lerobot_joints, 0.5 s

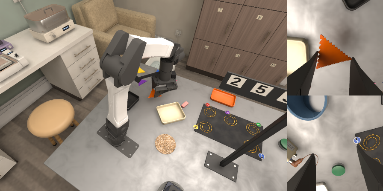R joints 0 4 99 77 89 -2, 307 -299 127, -1 1 -100, -4 100 1, 75. L joints 7 11 105 65 90 -38, 341 290 68, 0 0 -100, 71 70 -1, 59. Camera -98 44 640, 52 37 -77, 58 -82 0
{"right_j1.pos": 0.2, "right_j2.pos": 4.4, "right_j3.pos": 98.7, "right_j4.pos": 77.3, "right_j5.pos": 89.4, "right_j6.pos": -2.0, "right_grip.pos": 100, "left_j1.pos": 7.4, "left_j2.pos": 10.7, "left_j3.pos": 104.9, "left_j4.pos": 64.7, "left_j5.pos": 89.7, "left_j6.pos": -38.0, "left_grip.pos": 78}

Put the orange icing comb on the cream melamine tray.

{"right_j1.pos": 0.2, "right_j2.pos": 4.4, "right_j3.pos": 98.7, "right_j4.pos": 77.3, "right_j5.pos": 89.4, "right_j6.pos": -2.0, "right_grip.pos": 100, "left_j1.pos": 24.9, "left_j2.pos": 11.9, "left_j3.pos": 105.2, "left_j4.pos": 62.2, "left_j5.pos": 89.8, "left_j6.pos": -16.2, "left_grip.pos": 77}
